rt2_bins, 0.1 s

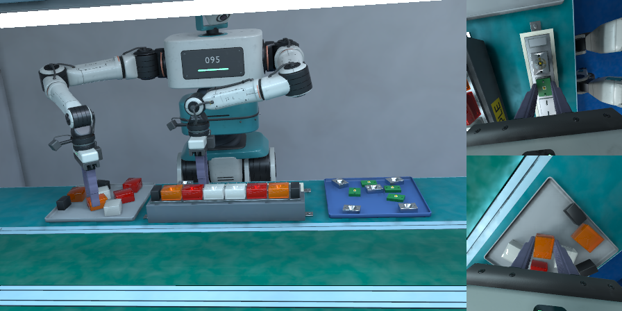R 427 -368 31, 0 0 -100, -86 -51 0, 45. L 346 -39 30, 0 0 -100, -100 5 0, 33. Base. Camera 1877 176 659, -94 -7 -33, -5 100 -7

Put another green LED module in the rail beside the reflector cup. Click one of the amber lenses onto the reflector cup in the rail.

0 128 128 128 128 128 128 185 128 128 128 128 128 128 160 128 128 128
